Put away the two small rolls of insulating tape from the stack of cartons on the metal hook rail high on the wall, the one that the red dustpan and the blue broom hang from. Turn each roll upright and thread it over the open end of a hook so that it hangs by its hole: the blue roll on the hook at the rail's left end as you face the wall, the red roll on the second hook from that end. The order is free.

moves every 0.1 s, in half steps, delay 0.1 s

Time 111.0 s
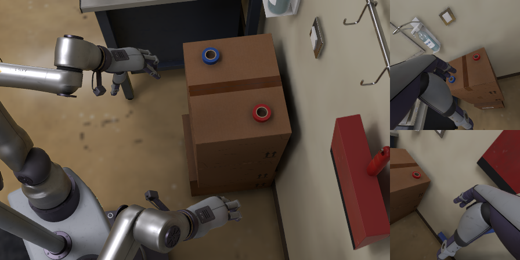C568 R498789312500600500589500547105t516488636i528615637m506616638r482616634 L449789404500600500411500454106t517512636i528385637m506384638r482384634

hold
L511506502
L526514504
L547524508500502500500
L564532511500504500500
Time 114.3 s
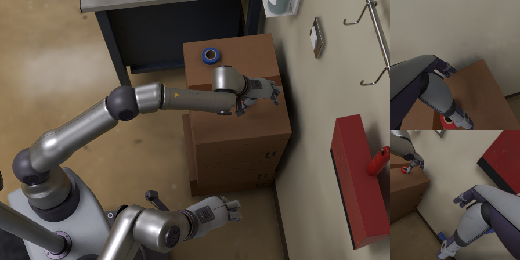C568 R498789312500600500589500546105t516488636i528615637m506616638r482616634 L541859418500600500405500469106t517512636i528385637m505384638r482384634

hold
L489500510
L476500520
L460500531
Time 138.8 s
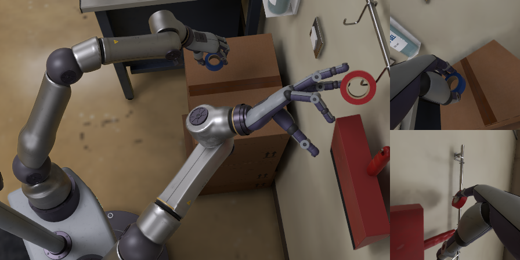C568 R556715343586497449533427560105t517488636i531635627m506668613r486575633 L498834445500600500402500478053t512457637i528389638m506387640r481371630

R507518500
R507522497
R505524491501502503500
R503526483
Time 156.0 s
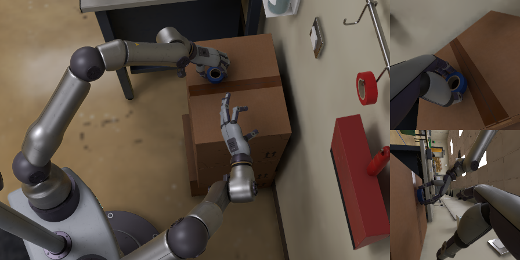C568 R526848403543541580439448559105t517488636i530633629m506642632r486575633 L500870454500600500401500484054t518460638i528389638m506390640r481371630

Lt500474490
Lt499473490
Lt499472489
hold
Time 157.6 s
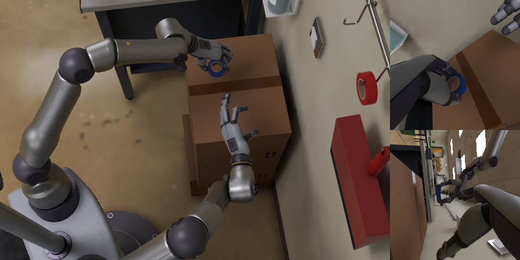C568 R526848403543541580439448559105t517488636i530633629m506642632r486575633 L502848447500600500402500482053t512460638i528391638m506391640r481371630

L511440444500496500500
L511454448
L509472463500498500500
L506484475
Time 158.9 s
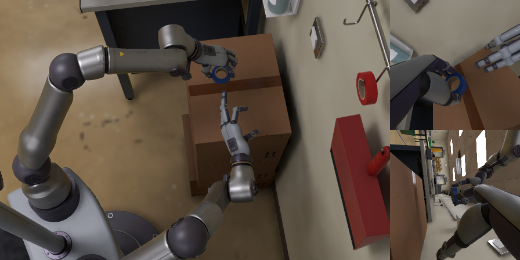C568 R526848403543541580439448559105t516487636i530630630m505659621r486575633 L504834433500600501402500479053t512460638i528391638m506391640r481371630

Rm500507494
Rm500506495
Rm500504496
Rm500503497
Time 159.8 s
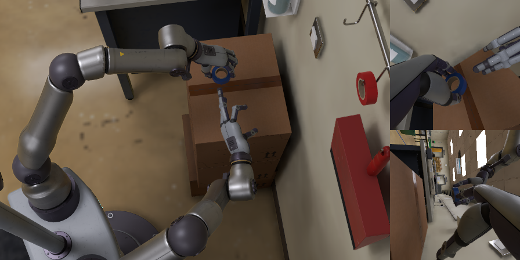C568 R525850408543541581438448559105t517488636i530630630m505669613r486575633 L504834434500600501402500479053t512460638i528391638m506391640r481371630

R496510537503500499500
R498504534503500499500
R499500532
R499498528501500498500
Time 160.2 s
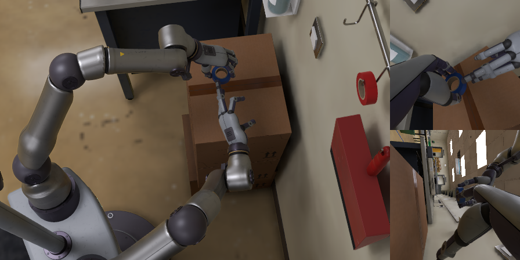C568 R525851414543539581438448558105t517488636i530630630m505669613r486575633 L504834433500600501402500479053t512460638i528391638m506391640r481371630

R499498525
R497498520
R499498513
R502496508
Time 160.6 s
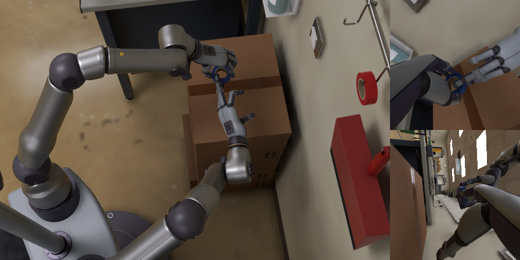C568 R524851419543539581438448558105t517488636i530630630m506669613r486575633 L504834433500600501402500479053t512460638i528391638m506391640r481371630

R501496506
R499496502
hold
hold
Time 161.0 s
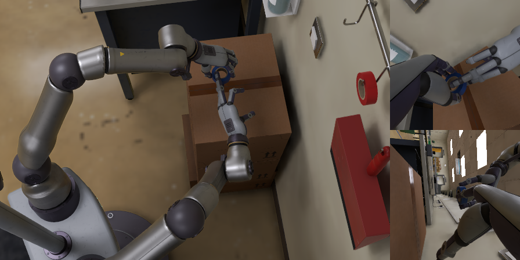C568 R524850420543539581438448558105t517488636i530630631m505669613r486575633 L504834433500600501402500479053t512460638i528391638m505391640r481371630

hold
Ri500502499m500491510
Rm500489511
Ri500503498
Ri500503498m500497503
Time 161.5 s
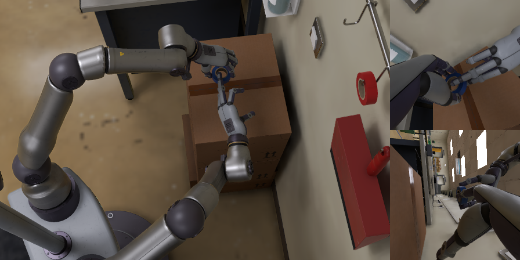C568 R524850420543539581438448558105t517488636i530631630m506659623r486575633 L504834433500600500402500479053t512460638i528391638m505391640r481371630

Ri500503498m500496503
Ri500503498m500497502
Rm500498501
hold
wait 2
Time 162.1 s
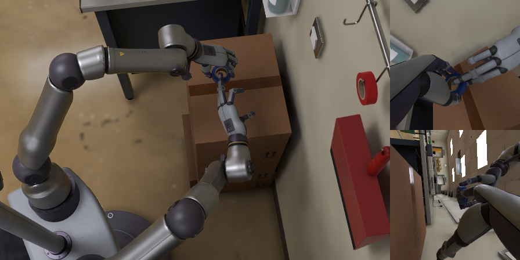C568 R524850420544539581438448558105t517488636i530632630m505658623r486575633 L504834433500600500402500479053t512460638i528391638m506390640r481371630

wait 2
Ri500502499
Ri500501499
Ri500502499m500494504
hold
Ri500500501
Ri500499501
hold
Ri500501499
Ri500504498
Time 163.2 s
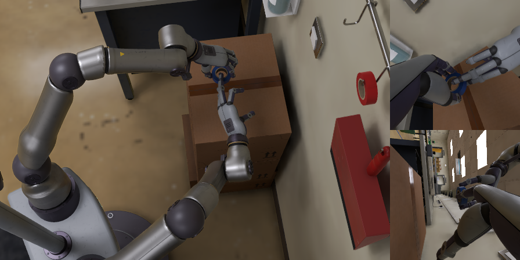C568 R524850420543539581437448558105t517488636i530629631m506655625r486575633 L504834433500600500402500479053t512460638i528391638m506390640r481371630

Ri501506496
Ri501508495
Ri501509494
Ri501509494
hold
Ri501506496
Ri500504497 Lt503512501i501487496m500486498
Ri500501499 Lt508519500i502484494m500482496
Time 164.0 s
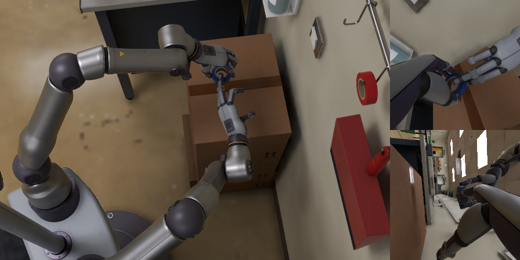C568 R525850420544539581438448559105t517487636i530632629m505657624r486575633 L504834433500600500402500479054t512461638i528391638m506390640r481371630

Ri500497501 Lt512519500i502484494m500482496
Ri499494504 Lt505517498i502484492m500486496
Ri499494504 Lt498507499i501494497m500493499
Ri499494504 Lt495499499i500498499m500498499
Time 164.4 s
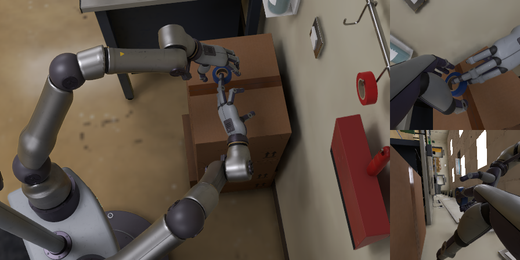C568 R524850420543539581438448558105t516487636i530626633m505653626r486575633 L504834433500600501402500479096t520482637i530369630m505369636r481371630

Ri500497501m500498501 Lt496495500m500501500
Ri500504498 Lt498494500i500502501
Ri501511494m500498501
Ri501511494
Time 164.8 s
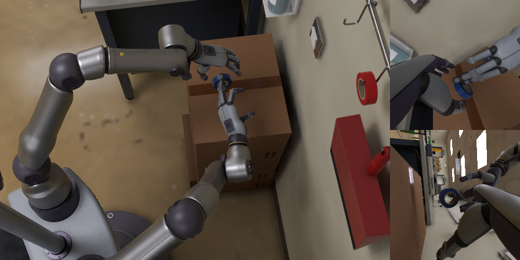C568 R524850420543539581438448558105t517488636i530627632m505651628r486575633 L504834433500600501402500479089t516476637i530372631m505370636r481371630

Lt500499500
Ri500502499
hold
R501500494
R502498482
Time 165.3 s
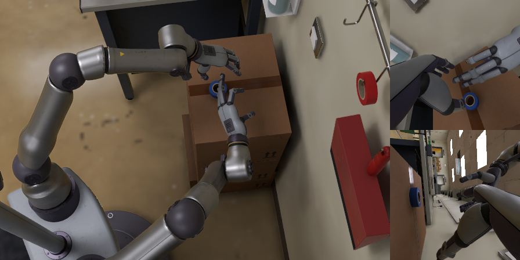C568 R524850420543539581438448558105t516487635i530634628m505650628r486575633 L504834433500600501402500479088t516475637i530372631m505370636r481371630

R504496467499500502500 L499506502
R505494454 L498518503500502500500
R506494448497500501500 L498532508500504500500
R506492448 L495546511500508500500
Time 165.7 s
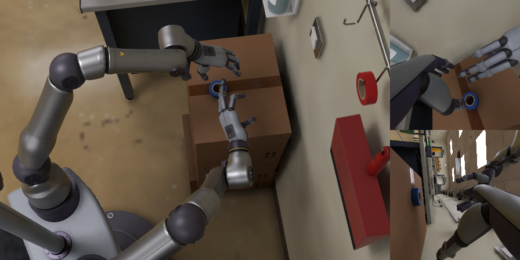C568 R525849412543540581438448559105t517487636i530634628m505650628r486575633 L504837434500600501402500480088t516475637i530372631m505370636r481371630

R506494457499500502500 L492560514498510499500
R503496469 L490570517500510500500
R502498482499500502500 L491570518500508500500
L493560515500508500500
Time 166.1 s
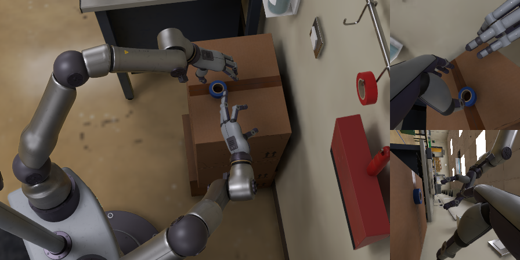C568 R526848404543541581439448559105t517487636i530634628m505650628r486575633 L502850437500600500401500487088t516475637i530372631m505370636r481371630

L495546511500506500500
L496530507500504500500
L498518503500504500500
L499506502
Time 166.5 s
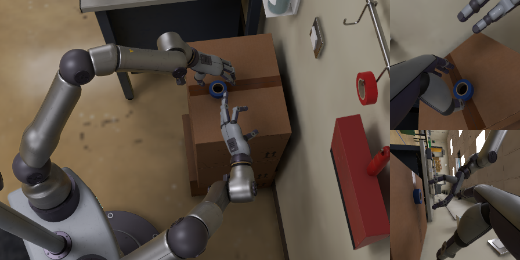C568 R526848403543541580439448559105t517487636i530634628m506650628r486575633 L501859439500600500400500491088t516475637i530372631m506370636r481371630

hold
L500500500
hold
L500504500
L500512500
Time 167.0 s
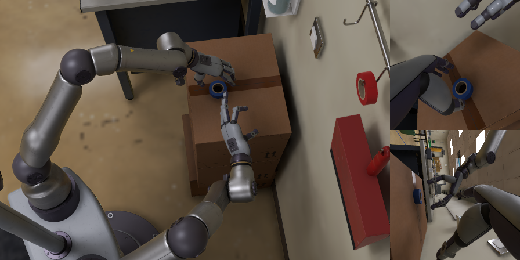C568 R526848404543541580439448559105t517487636i530634628m506650628r486575633 L501859439500600500400500492088t516475637i530372631m506370636r481371630

L500522500
L498534499
L500538500
L500536500
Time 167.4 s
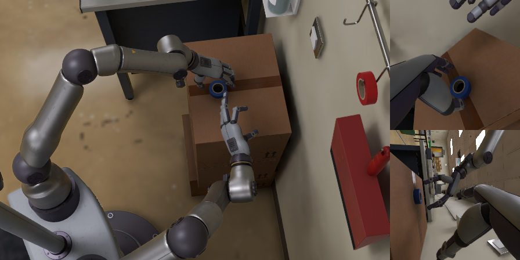C568 R526848403543541580439448559105t517488636i530634628m506650628r486575633 L501865439500600500400500492088t516475637i530372631m506370636r481371630

L500528500
L500520500
L500510500
hold
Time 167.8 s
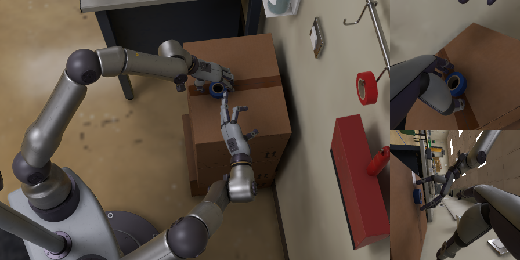C568 R526848403543541580439448559105t517488636i530634628m506650628r486575633 L501870439500600500400500492088t516475637i530372631m505370636r481371630

hold
L500500500t500493500i499506504m500509502
Lt501479498i498516506m500518504
Lt501478498i498516506m500518504
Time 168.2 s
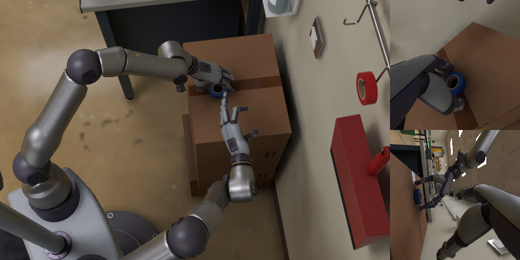C568 R526848403543541580439448559105t517488636i530634628m505650628r486575633 L501870439500600500400500492081t516472637i530375633m505374637r481371630

Lt502478496i498516505m500518503
Lt502486496i498515503m500518501
Lt504477492i498517503m500518501
Lt503473491m500516501
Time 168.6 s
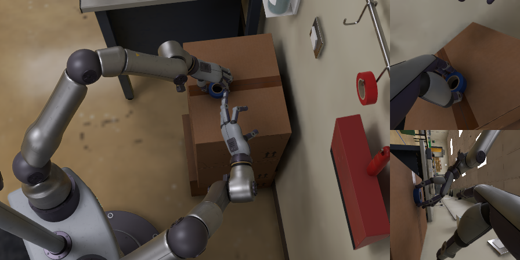C568 R526848403543541580439448559105t517488636i530634628m505650628r486575633 L501870439500600500400500492054t517459637i528389638m506389640r481371630

Lt501471489i499512502m500513500
Lt499471488
Lt498471488
Lt498472489m500515501
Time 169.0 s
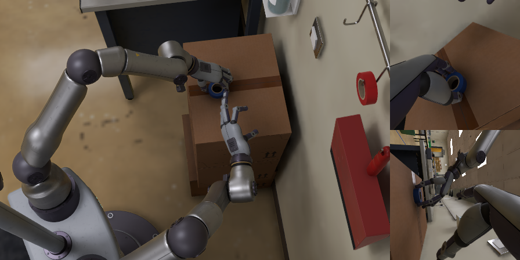C568 R526848403543541580439448559105t517488636i530634628m506650628r486575633 L501870439500600500400500492053t516458637i528389638m506388640r481371630

hold
L500498500
L500482500
L502462497
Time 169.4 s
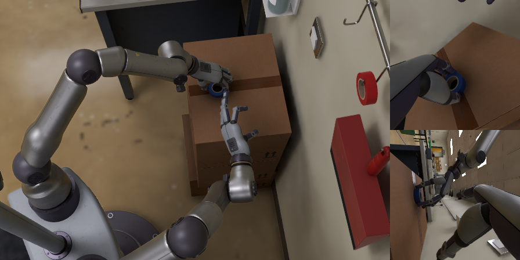C568 R526848404543541580439448559105t517488636i530634628m506650628r486575633 L501869439500600500400500492053t511457637i528389638m505386640r481371630

L505438491500496500500
L506418490500492500500
L508404486498488499500
L510400483498486499500
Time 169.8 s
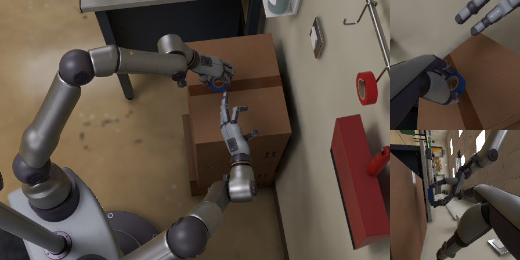C568 R526848404543541580439448559105t517488636i530634628m505650628r486575633 L502855437500600500401500488053t511457637i528389638m505386640r481371630

L510406483500488500500
L508424486500490500500
L505446491500492500500
L502466492
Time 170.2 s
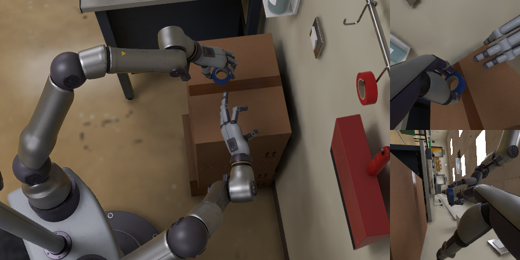C568 R526848404543541580439448559105t517488636i530634628m506650628r486575633 L504837434500600500402500479053t511457637i528389638m505386640r481371630

L502486497500498500500
L501494498
hold
hold
Ri499493504m500508494
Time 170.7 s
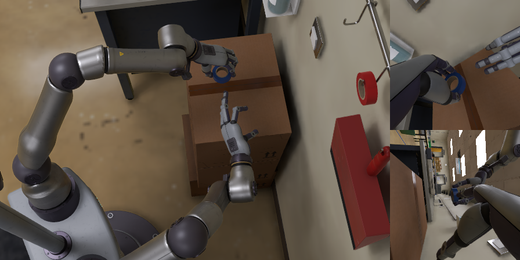C568 R526848403543541580439448559105t517488636i530634628m505650628r486575633 L504834433500600500403500478053t511457637i528389638m506386640r481371630

Rm500514489
hold
Rm500509492
Rm500506494
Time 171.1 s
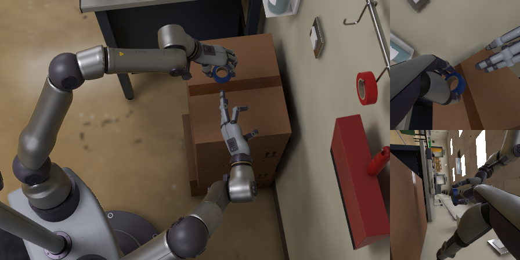C568 R526848403543541580439448559105t517488636i530627632m506663618r486575633 L504834434500600500403500478053t511457637i528389638m506386640r481371630

hold
hold
hold
hold
R496506521
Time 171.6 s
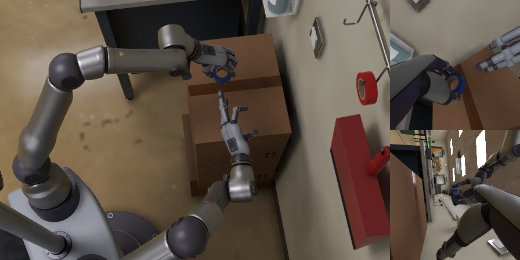C568 R526848403543541580439448559105t517487636i530627632m505668613r486575633 L504834434500600500403500478053t511457637i528389638m506386640r481371630

R493510542498500499500
R493510545
R497506536498500499500
R499502532
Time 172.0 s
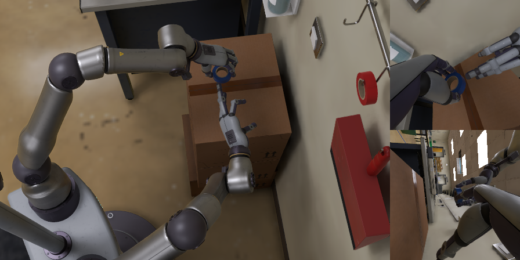C568 R525849411543542580439449560105t517487636i530627632m506668613r486575633 L504834434500600500403500478053t511457637i528389638m505386640r481371630

R499500532499500497500
R498500529
R499500525
R499498521
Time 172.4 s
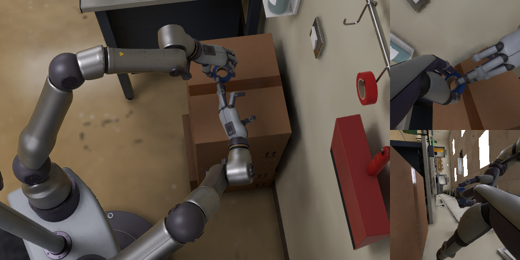C568 R525850418544541580438450560105t517487636i530627632m505668613r486575633 L504834434500600500403500478053t511457637i528389638m506386640r481371630

R499498513
R499496509
R500494504
hold
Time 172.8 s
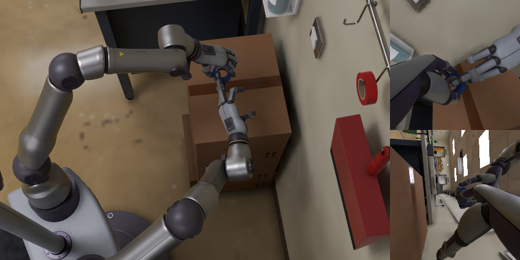C568 R525849420544541580438450560105t517487636i530627632m505668613r486575633 L504834434500600500403500478053t511457637i528389638m505386640r481371630

hold
hold
Ri501507496m500488511
Rm500487512
Ri501508495m500487511
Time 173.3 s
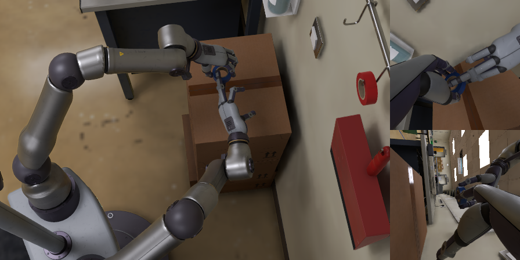C568 R525849420544541580438450560105t517487636i530629631m505663618r486575633 L504834434500600500403500478053t511457637i528389638m506386640r481371630

Ri501506496m500490507
Ri501506496m500491506
Rm500488508
Rm500484510
Ri501506496
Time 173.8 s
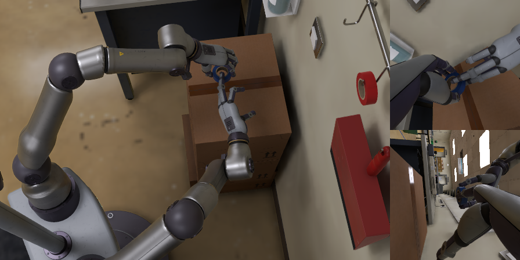C568 R525849420544541580437450560105t517488636i530629631m505653626r486575633 L504834434500600500403500478053t511457637i528389638m505386640r481371630

Rm500485509
hold
Ri502514491
Ri502514492
Ri501513493
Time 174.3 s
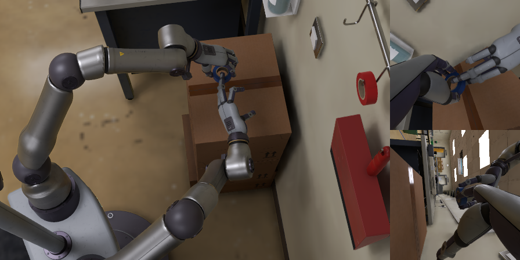C568 R525849420544541580437450560105t517488636i530628631m506652627r486575633 L505834433500600500403500478053t511457637i528389638m505386640r481371630

Ri501511494
Ri501513492
Ri502514491
hold
Lt503497500i501495499m500491499
Lt506524502i502484494m500484496
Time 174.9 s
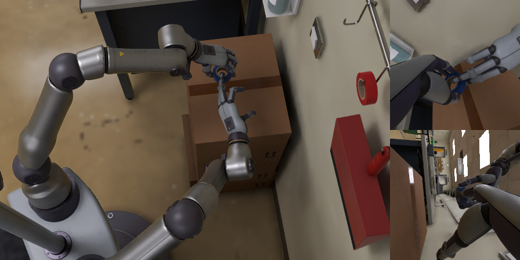C568 R525849420544541580437450560105t517488636i530629631m505652626r486575633 L504834433500600500403500478053t511457637i528389638m506386640r481371630

Lt513525502i502484494m500483495
Lt513524501i502484493m500484495
Ri502514491 Lt501518498m500495499
Lt494508498i500498499m500501501
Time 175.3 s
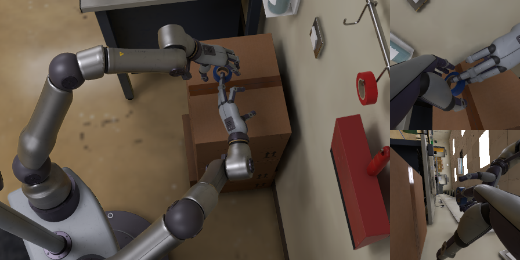C568 R525849420544541580438450560105t516487635i530630630m505652627r486575633 L504834434500600500403500478092t522479639i530372631m505368635r481371630

Lt493502498i500502501m500504501
Lt497496499i500503502
hold
Lt500497500m500501500
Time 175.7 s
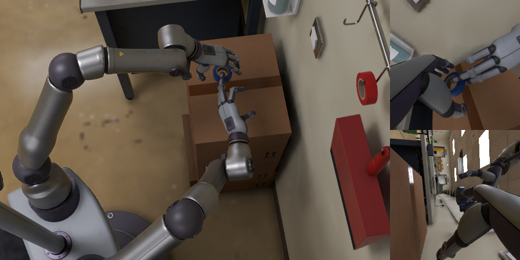C568 R525849420544541580438450560105t516487635i530631630m505652626r486575633 L504834434500600500403500478096t517483637i530371631m506370636r481371630

hold
hold
R501496484499502502500 L498496518
R502490466497502505500 L496490537
R502476447492502505500 L489482556500496500500
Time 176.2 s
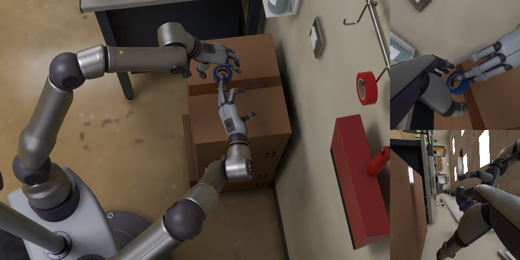C568 R525848417544543579439449561105t517488636i530631630m506652626r486575633 L504833437500600500403500478095t517482637i530371631m506370636r481371630

R502464436489504503500 L479474569500490500500
R501448430486504501500 L456462567500482500500
R499434429481504500500 L434454553500474500500
R497424432479506496500 L417452520502472501500
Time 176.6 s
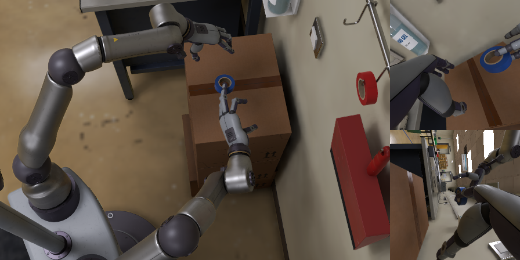C568 R525837402546551573441456568105t517488636i530631630m506652626r486575633 L495826451501600499406500466095t517482637i530371631m505370636r481371630

R498418438478508494500 L412456490502472501500
R497412444479510489500 L422464471502476501500
R496412453480512487500 L440478468499480502500
R495408459481516486500 L458486472499486502500
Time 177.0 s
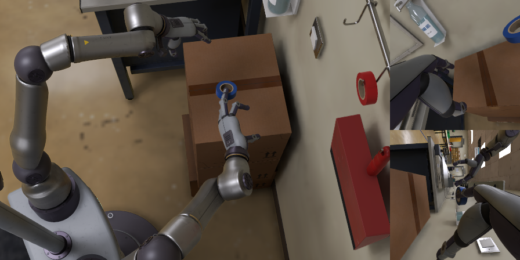C568 R525822391553558562443470577105t517487636i530631630m506652626r486575633 L480818448500600500413500450095t517482637i530371631m505370636r481371630

R497408463482518484500 L475492480500492500500
R496406465484522481500 L487496490500496500500
R497408467487526480500
R495410474493526481500
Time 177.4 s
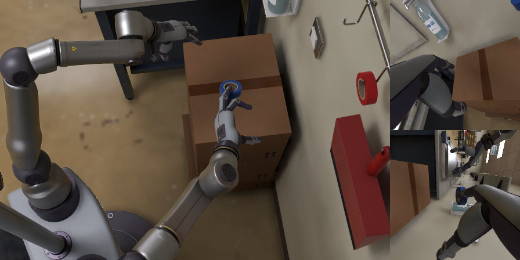C568 R525799381571556542455490589105t517487636i530631630m506652626r486575633 L475817444500600500416500445095t517482637i530371631m506370636r481371630

R499410476496528479500
R499414478499528478500
R500416481503528480500
R502418482508528479500
